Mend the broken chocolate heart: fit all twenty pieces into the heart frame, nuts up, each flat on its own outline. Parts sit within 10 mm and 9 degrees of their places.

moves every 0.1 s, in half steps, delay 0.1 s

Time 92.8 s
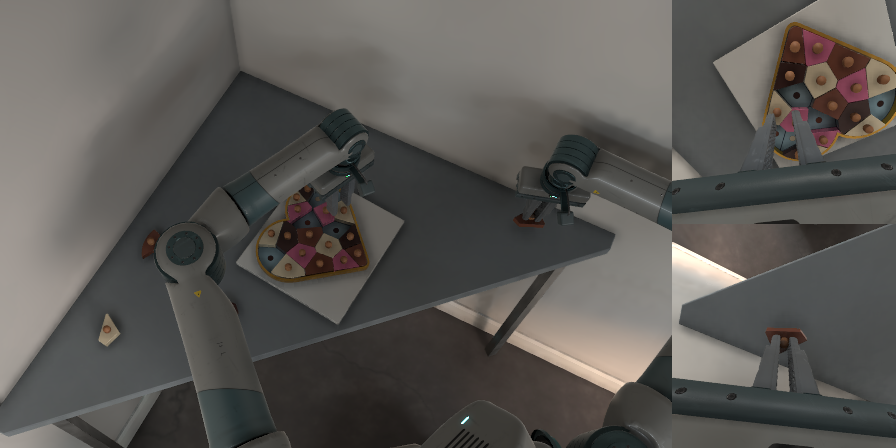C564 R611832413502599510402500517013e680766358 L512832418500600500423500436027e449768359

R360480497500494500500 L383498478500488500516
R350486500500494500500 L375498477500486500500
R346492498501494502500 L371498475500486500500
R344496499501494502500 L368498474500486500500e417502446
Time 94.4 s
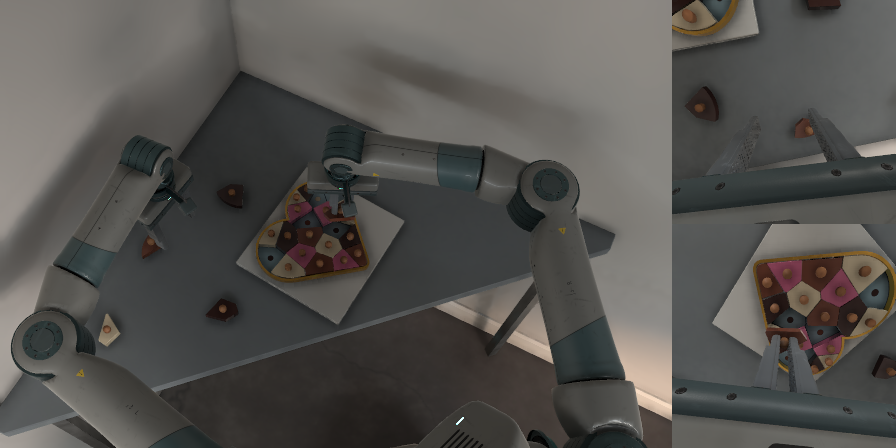C564 R511828415501600510400500503013e593763385 L428832404500600500446500416074e402769323

R437506501501496502500 L447506489500494500500
R463504500 L468504493501496502500
R484500499
hold
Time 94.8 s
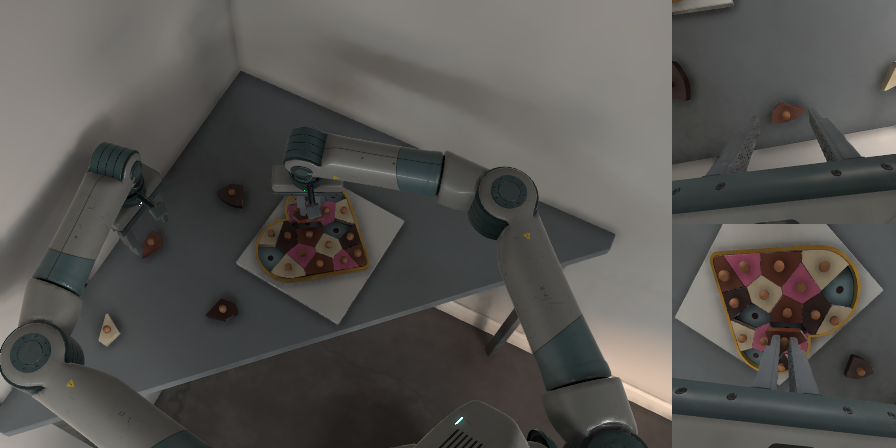C564 R497830415501599510400501501013e579763382 L417834403501600500449500414074e399769319

hold
L500496497
hold
R502498499
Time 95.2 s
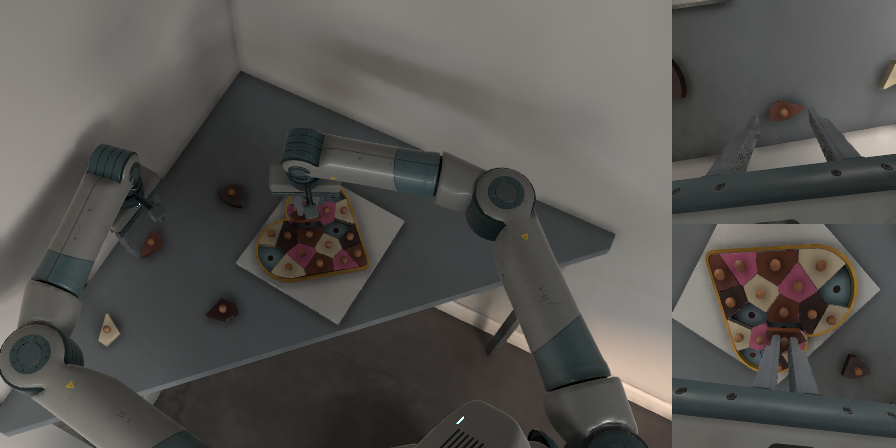C564 R496830415500599510400500501013e578763382 L416834402500600500450500414074e399769318

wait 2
L507496500
hold
L507496500
hold
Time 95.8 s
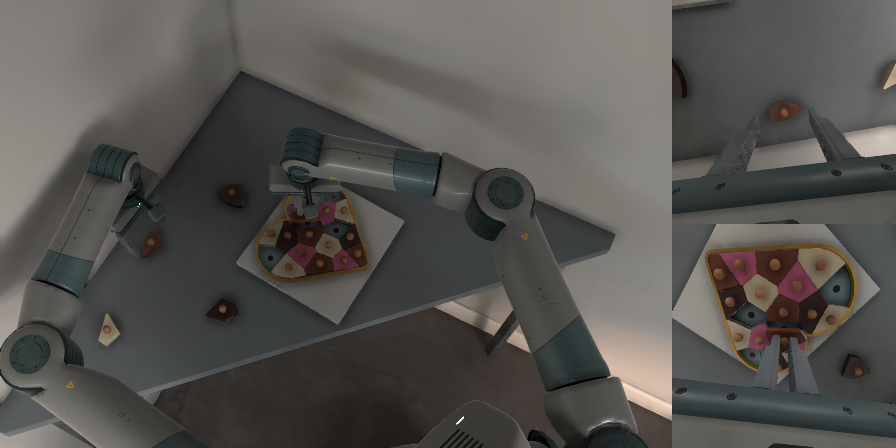C564 R496830415500599510400500501013e578763382 L416834402500600500450500414074e399769319

hold
R505512496 L500512497500500500460
R505524496 L500526497500500500460
R505534496 L500538497500500500468
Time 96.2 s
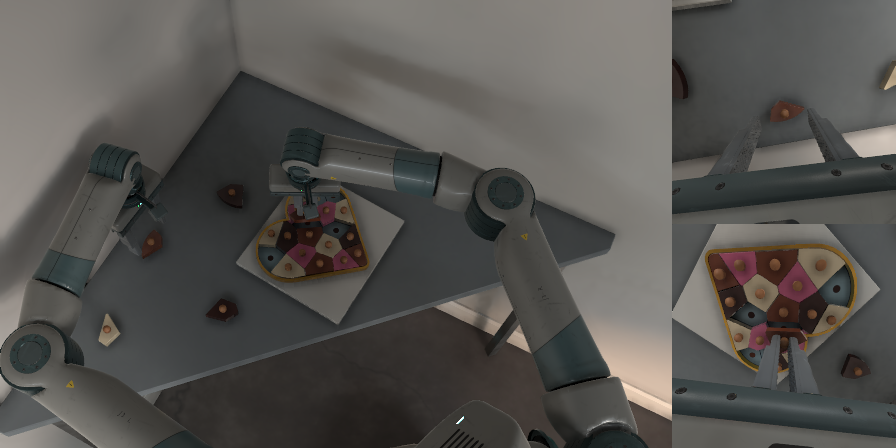C564 R496830415500599510400500501013e578764382 L416834403500600500450500414056e399769319

R503534498 L502538499
R503528498 L503530498
R503522498 L503518498
R503514498 L503508498
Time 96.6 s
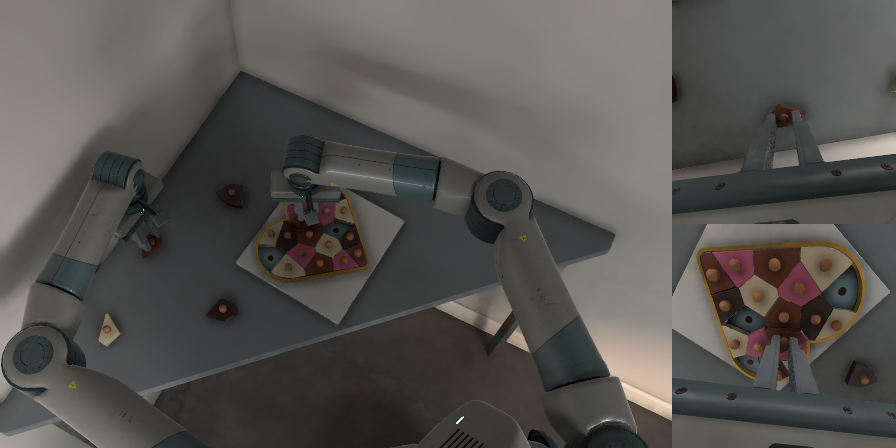C564 R497836415500599510400500501013e578767382 L416841402500600500450500414024e399773319

R502510499 L502502499500500500485
R502506499
R502502499500500500512
hold
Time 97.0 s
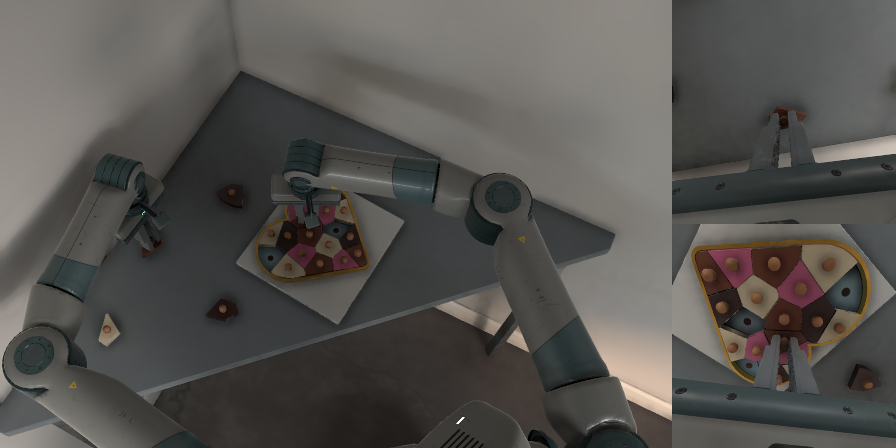C564 R497839415500599510400500501013e578768383 L416842402500600500450500414013e399773319

hold
hold
R502494499 L503496498
R502480499 L503484498
R503462498 L503468498
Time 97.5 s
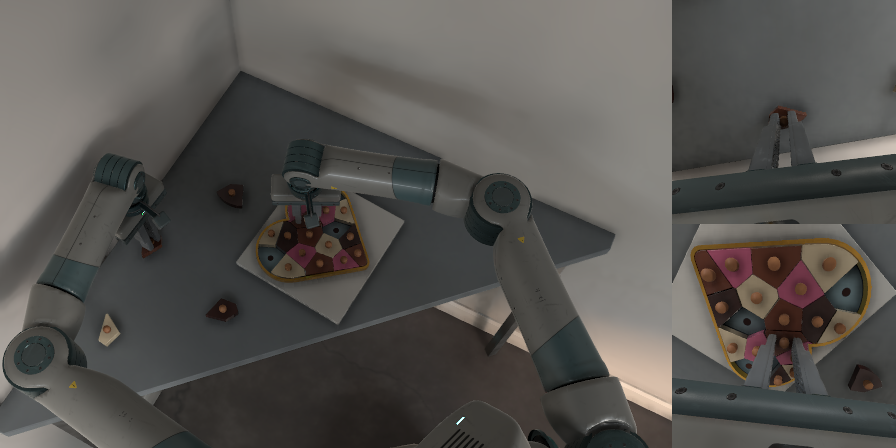C564 R497839415500599510400500501025e578768383 L416842403500600500450500414013e399773319

R508448497 L507452500500502500500
R515442497 L516446501500508500500
R530446498 L536448509500520500500
R546454499498500501540 L558454515500532500500
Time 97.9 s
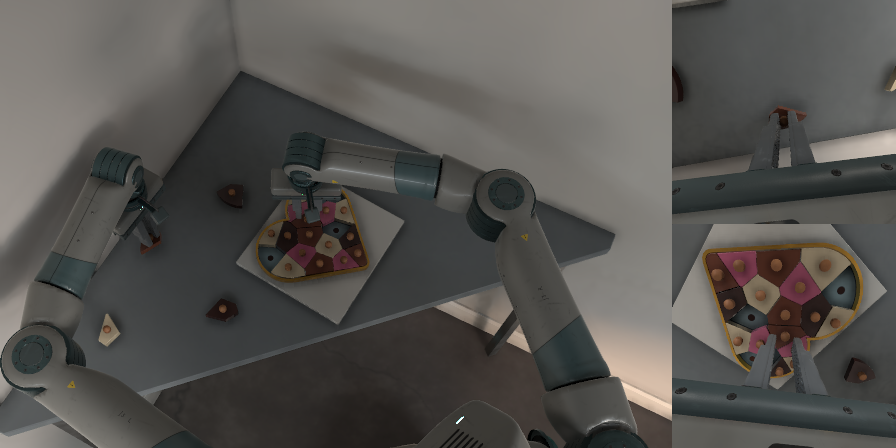C564 R497832415500599511400500501025e579764383 L417836403500600500448500414013e399771319

R569464500497500500540 L586462524500548500500e534484547
R588474498496500501534 L608470530500562500500e545480559
R602484498 L625480536500572500500
R609492498496500501500 L633488537500576500500
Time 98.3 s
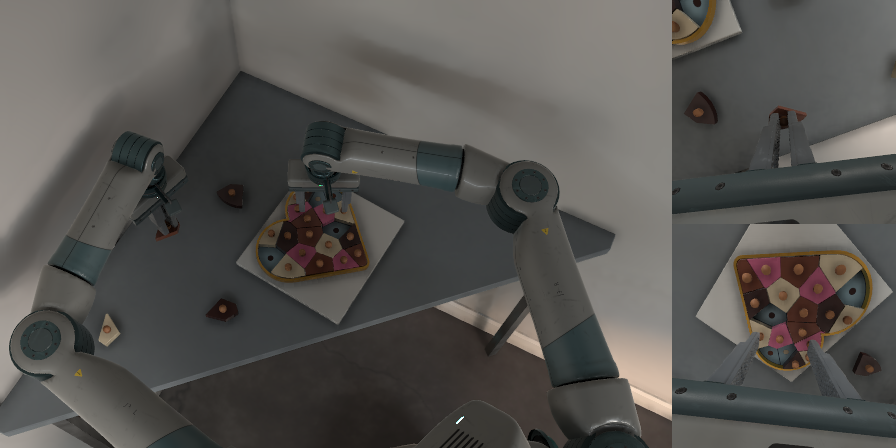C564 R507825415500600510400500501074e589760384 L429830406500600500429500430013e404768325

R610494499494500499500 L637492539500578500500
R610496499494500499500 L638494538500580500500
R612498498494500499500 L638498538502580499500
R612498498494500499500 L638498538502580499500e583500571
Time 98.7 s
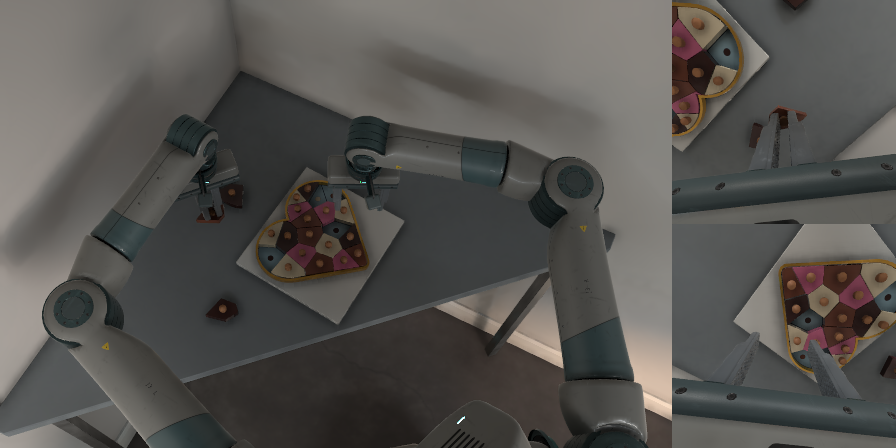C564 R525824415500600507400500501074e607761386 L451828413500600499405500468013e414767337

R612498498494500499500 L640498540502580499500e590498571
R612498498494500499500 L640498540500582500500e599498569
R612498498 L640498540500582500500e609500569
R612500498494500499500e594508479 L638500538502580499500e610502564
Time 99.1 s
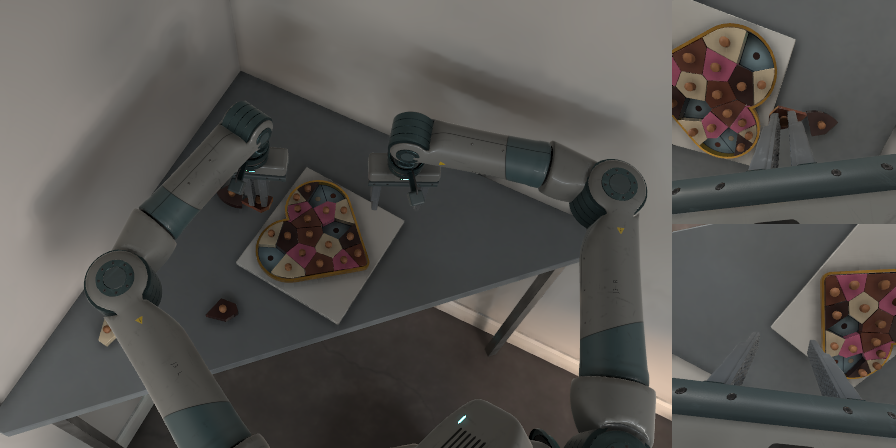C564 R544824415500600504400500501074e624761385 L475828420500600500401500515013e429766348

R608496499 L635498536502578499500e610500556
R601496496494500499500 L626498535502574499500
R586498497 L609504528503564500500
R569500497 L586508524503550500500
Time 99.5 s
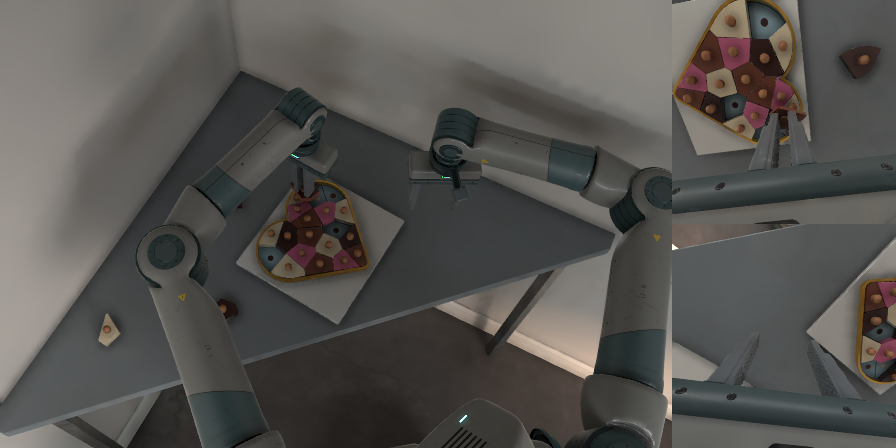C564 R562824415500600502400500501074e641761381 L498828427500600499418501558013e447766358

R546498499497500500500 L559508517502534499500
R528498497 L536504509502522499500
hold
L504498499
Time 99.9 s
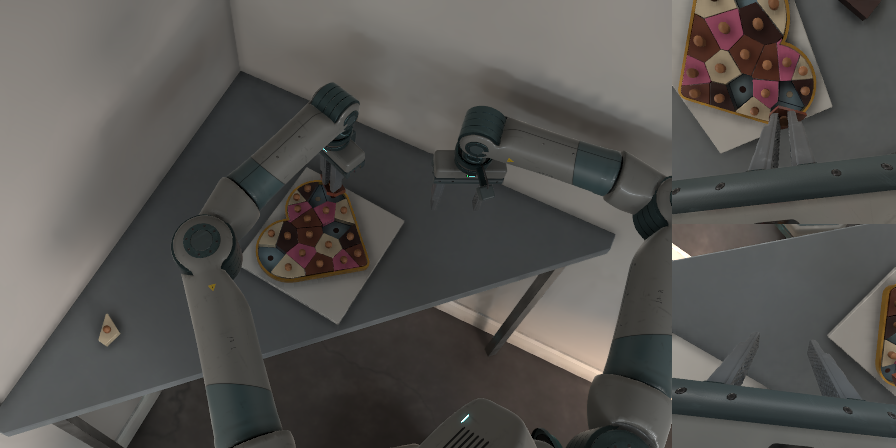C564 R572824415500600500400500501074e648762378 L510830430500600500435500576013e458767362

R500496497
hold
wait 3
L495500496
hold
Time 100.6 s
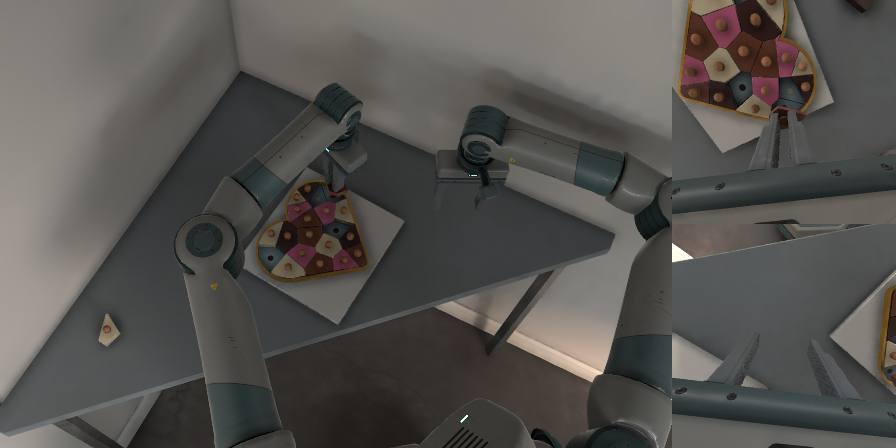C564 R573824415500600500400500501074e649762378 L511830431500600500436500577013e459767363

hold
hold
hold
L498510497
L495524496
